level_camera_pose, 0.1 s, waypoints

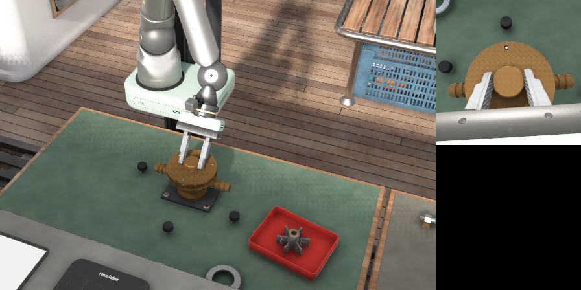R -57 967 1032, -23 79 -57, -93 0 37, 42. Camera 1081, 1 66 75, 100 -1 0
R486742508477579443407500537042

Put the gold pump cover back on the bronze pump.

R486744508477579442407500537032
